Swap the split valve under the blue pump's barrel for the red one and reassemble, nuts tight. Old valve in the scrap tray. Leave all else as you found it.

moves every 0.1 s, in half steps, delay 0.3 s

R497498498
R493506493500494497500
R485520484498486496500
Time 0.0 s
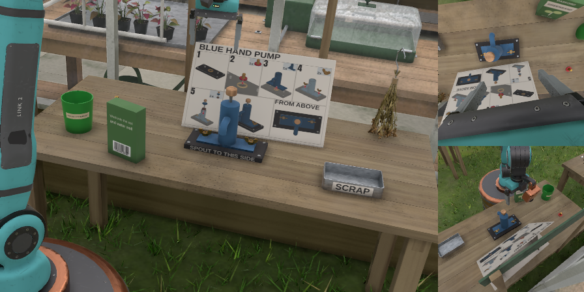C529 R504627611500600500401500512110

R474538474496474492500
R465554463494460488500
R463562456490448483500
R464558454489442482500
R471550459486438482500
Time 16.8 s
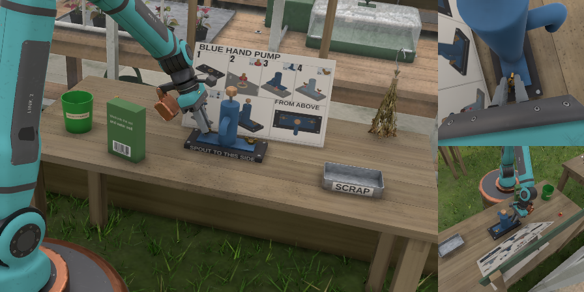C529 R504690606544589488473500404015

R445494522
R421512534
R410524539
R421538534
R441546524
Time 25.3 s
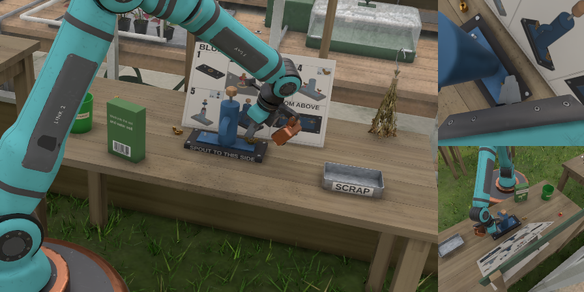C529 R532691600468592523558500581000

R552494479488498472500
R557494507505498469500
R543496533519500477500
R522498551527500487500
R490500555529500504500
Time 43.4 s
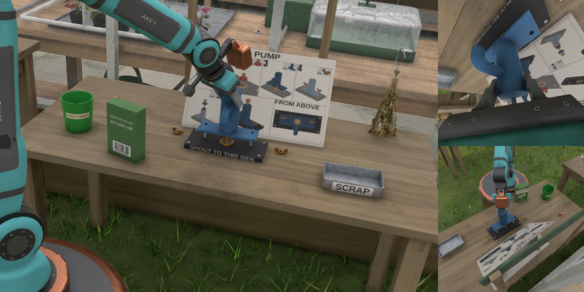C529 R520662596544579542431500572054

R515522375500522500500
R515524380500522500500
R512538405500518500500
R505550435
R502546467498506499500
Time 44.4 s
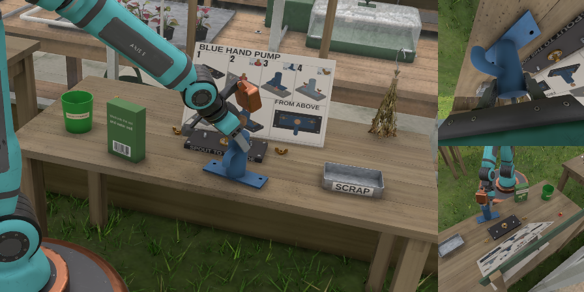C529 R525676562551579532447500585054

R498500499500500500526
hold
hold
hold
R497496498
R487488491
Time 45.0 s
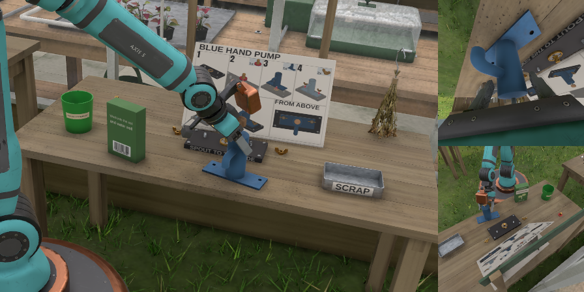C529 R525677562551579532447500585080

R471476482
R456460468500502500500
R448446462500504500500
R465438467500510503500
R485434479499516504500
R500434497498522503500
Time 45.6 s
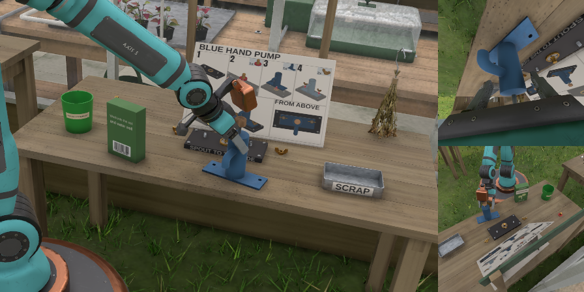C529 R520672559552579532447500585080

R494436515499524502500
R472456539499518502500
R450482558499510502500
R438512576
R439532584500498500500
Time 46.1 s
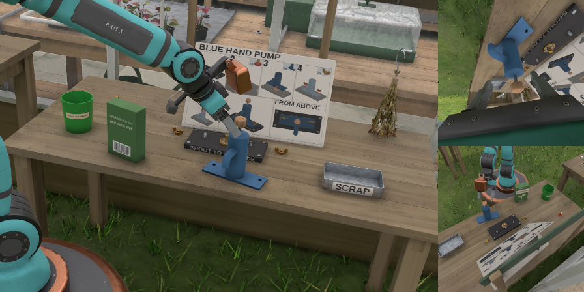C529 R516658557554581524460500592080

R460548592500500500500
R487558597501506498500
R514564597501512498500
R533564591503514500500
R544560582504516498500
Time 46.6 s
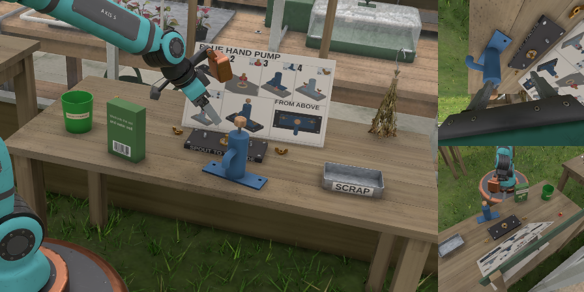C529 R505663575555581521462501593080

R547554571502516497500
R540540554502514497500
R529526536501510498500
R515512516
hold
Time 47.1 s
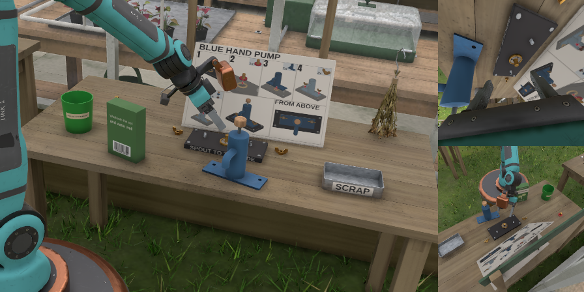C529 R513677595558580515474500596080

hold
hold
R498496499
hold
hold
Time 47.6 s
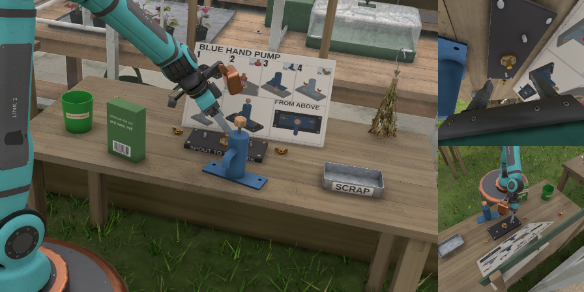C529 R516680598559580514477500597080

R503510500501500498460
R509524501501500498460
R513542502500500500463
R516550502
R512544501
R507530500
R503514500
hold
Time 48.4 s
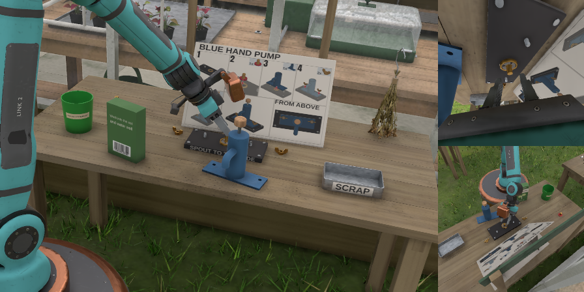C529 R519688599559579514477500597037

R498498499
hold
hold
R498498499500500500463
hold
hold
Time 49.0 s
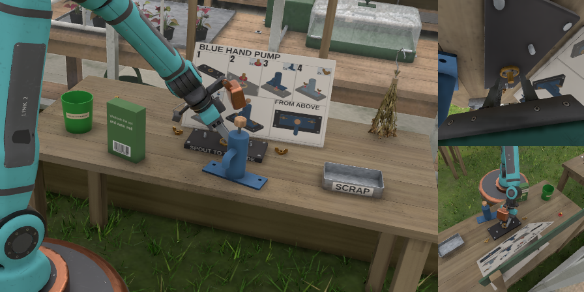C529 R520691599559579514477500597037

hold
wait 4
R498492499
R498488499
R498480499
R500474497
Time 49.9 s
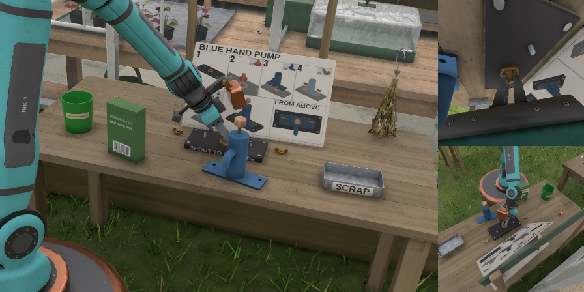C529 R520691599559580514477500597012

R505466496
R516462492501502498500
R541470478501508498500
R567480465500512500500
R594490452500516500500
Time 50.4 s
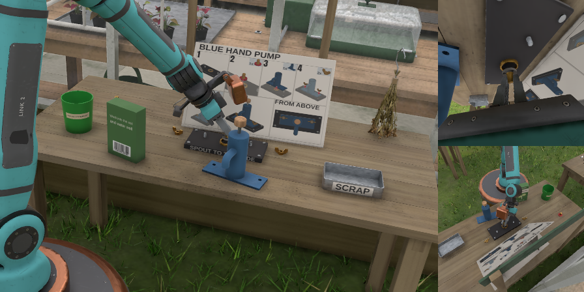C529 R521686599559579514477500597012

R606492446500518500500
R611492442500520497500
R614490442500518497500
R614492442498518499500
R614492442500516500500
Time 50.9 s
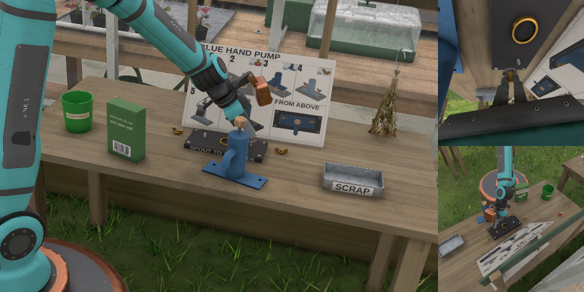C529 R541683589560580507489499599012

R614492442500516500500
R614492442500516497500
R614490442500516497500
R613490443500514497500
R613490443500514500500
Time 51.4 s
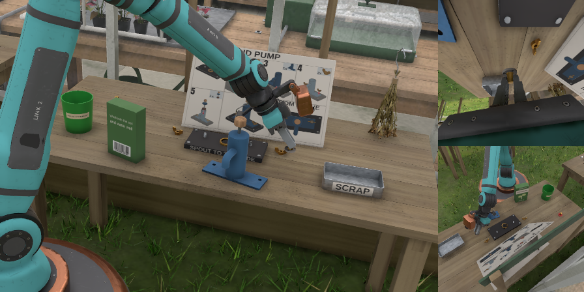C529 R568682576560580499502499600012

R610494444500514500500
R606506446498512499500
R595522451500510497500
R570544465500508497500
R544560477
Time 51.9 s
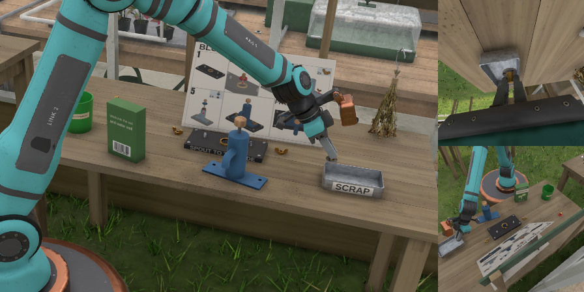C529 R594682563560580492513500599012

R517556490
R505540496
R498518499
hold
hold
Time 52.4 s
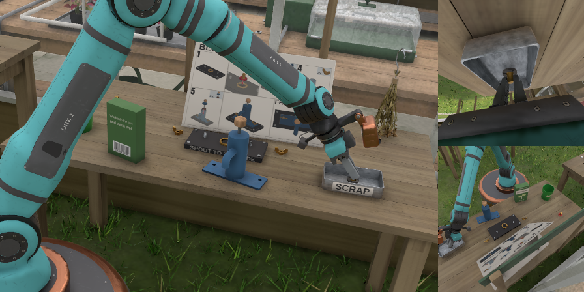C529 R604693558560579490517500599012

hold
R498498499500500500519
hold
hold
hold
R497486498
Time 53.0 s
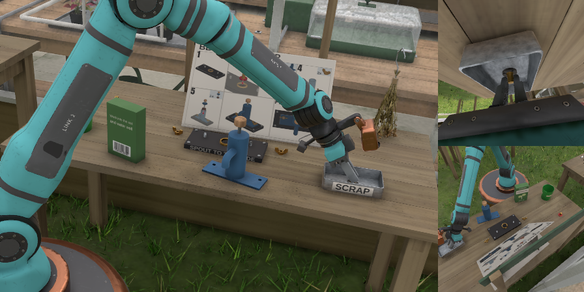C529 R604694558560579490517500599031

R496468499
R486446502
R473430510502496501500
R451436524500490503500
R426458540500484503500
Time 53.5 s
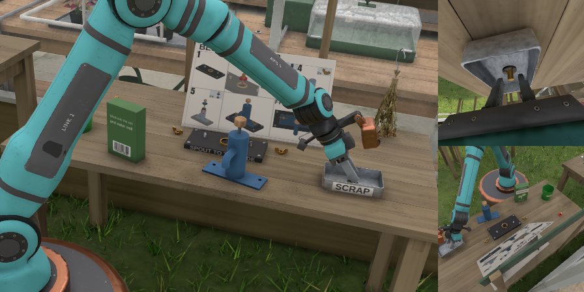C529 R604690558560579490517500599031

R404482554499478502500
R394492561499474502500
R388498562500472503500
R386500565500472503500
R386500565500470503500
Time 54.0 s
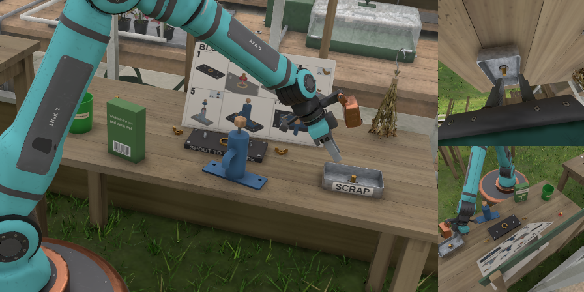C529 R587682568560580497503501600031

R386500565500470503500
R386500565500470503500
R386498565500468503500
R386500565500468503500
R386500565500468503500
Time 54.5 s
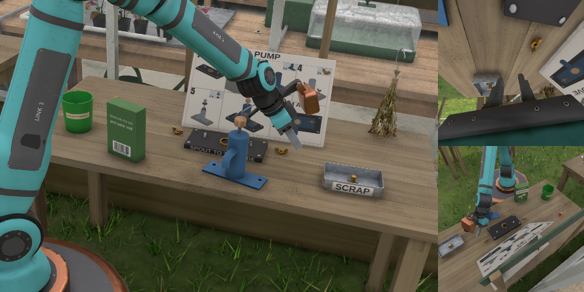C529 R561682583558581511480501598031

R383500566500468503500
R383498566502466501500
R383498566502466501500
R383500566502464501500
R385500567500464503500
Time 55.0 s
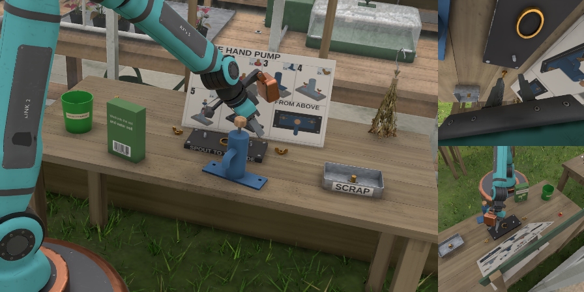C529 R535683598552582524456501590031

R383500566500464503500
R385498567502464501500
R381500565502462501500
R381500565502462501500
R380500566502462501500
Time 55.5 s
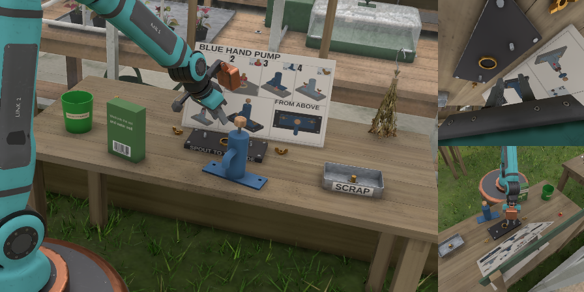C529 R508683613543582538433501574031

R382498567504462501500
R382498567504462501500
R381498565502462501500
R379498565502462501500
R379498565502462501500
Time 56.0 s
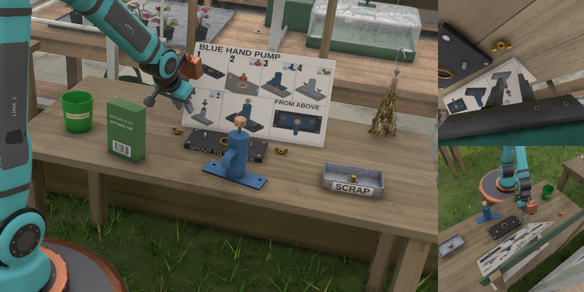C529 R482683628530581550414500551031

R380498566503462500500
R380498566503462500500
R380498563504462501500
R383498563503462502500
R388498559503464502500
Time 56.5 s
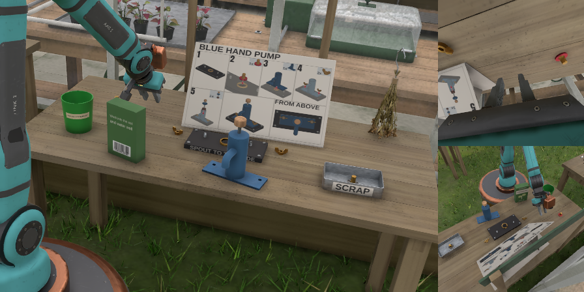C529 R455684643515581557403501524031

R405496552503470502500
R427496539503478502500
R454496523502486501500
R477498511
hold
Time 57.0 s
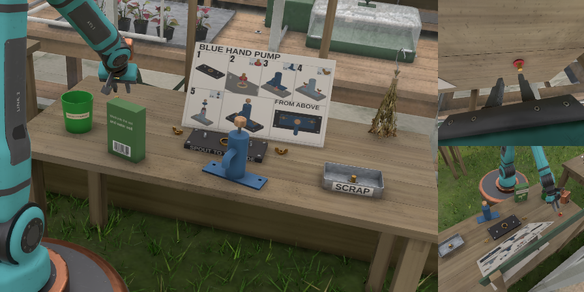C529 R432684655500580560400500499031

hold
R500496500
hold
hold
hold
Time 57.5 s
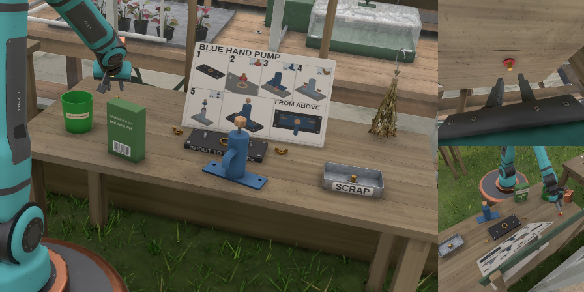C529 R429684657498580561400500496031

R499510509501500498506
R500524517
R498542526
R499548529
R498544523
R501532513
R500516503
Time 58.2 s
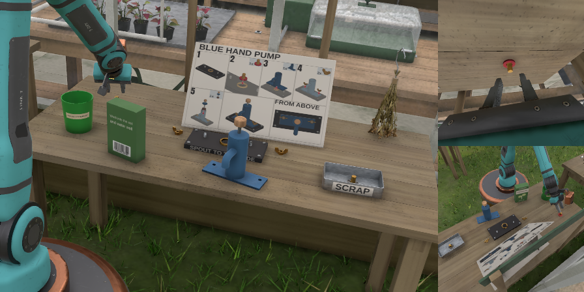C529 R429689660498579561400501496037

hold
hold
hold
R498498499500500500464
hold
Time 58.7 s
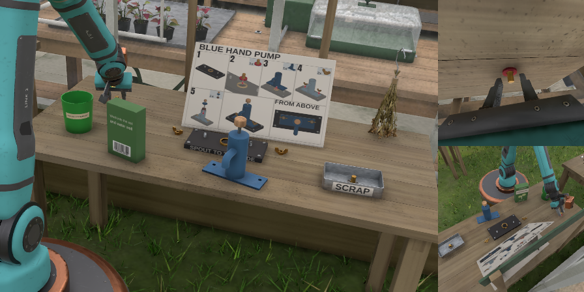C529 R429695663498579561400501497037

hold
hold
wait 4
R501478498
R506462495
R526452482500504500500
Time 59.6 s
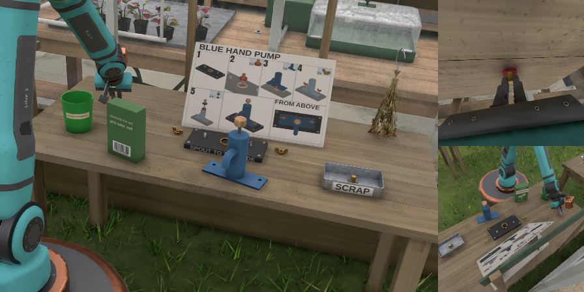C529 R429695663498579561400501497011

R547460465500510500500
R572472449500514500500
R587484437500518500500
R599490431500520500500
R605492428500522500500
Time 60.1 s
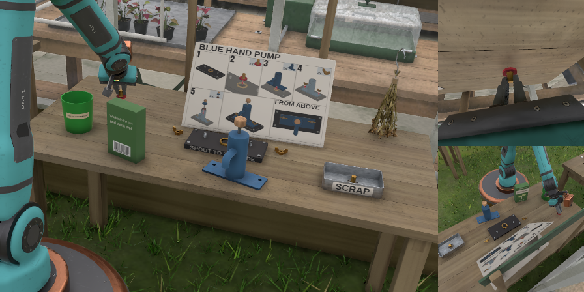C529 R436687657501579561400500501011

R604492425500522500500
R603492426500522497500
R603492426500522497500
R605494428500524497500
R604492425500524500500
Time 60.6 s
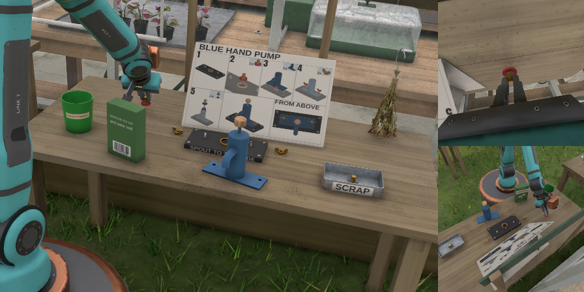C529 R460685641510579560402499517011

R604492425498524499500
R604492425498524499500
R605492428498524499500
R605492428500524497500
R603492426500524497500
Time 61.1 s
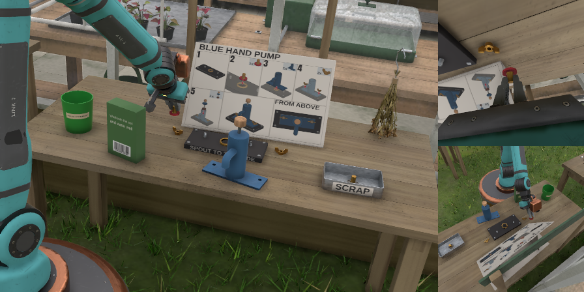C529 R484684625521579557406500535011

R604494425500524497500
R601494425500522500500
R593496434500520500500
R577498445498518499500
R551508463
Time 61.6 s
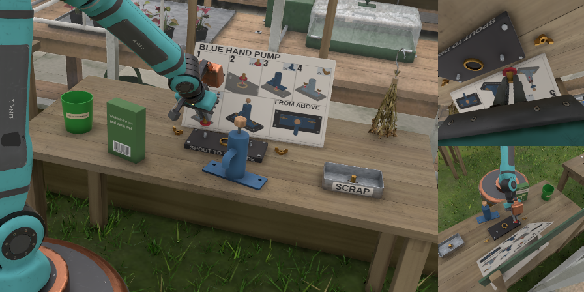C529 R508682608531579553414500551010

R528518478498506499500
R510518490
R504508495
hold
hold
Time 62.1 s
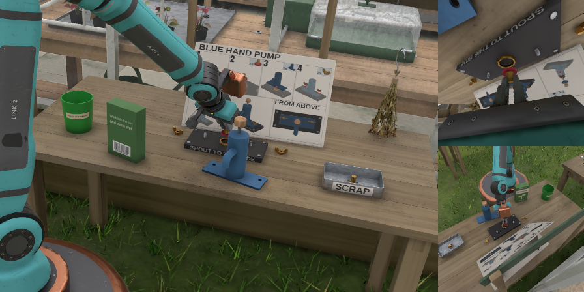C529 R519685600535580549418500558010

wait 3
R498510499
R498520499
R498526499
R498522499
R498516499
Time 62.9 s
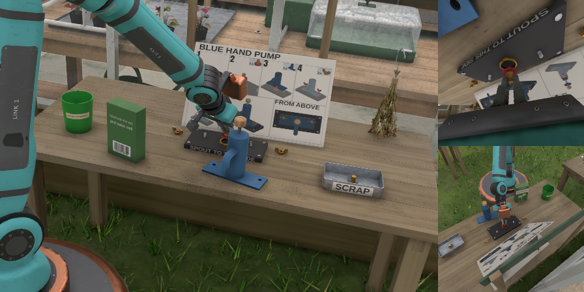C529 R519687600535580549419500558010

R498512499
R498506499
hold
hold
R498502499500500500540
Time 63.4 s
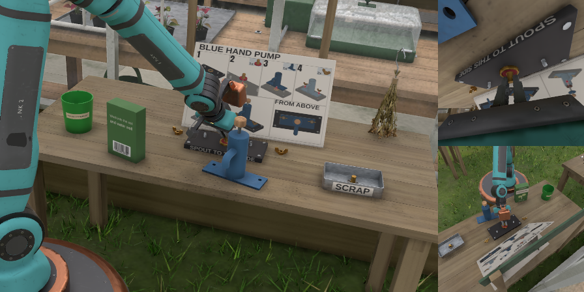C529 R519691600536579549419500558011

R498502499500500500540
R498500499500500500540
R498496499500500500537
hold
hold
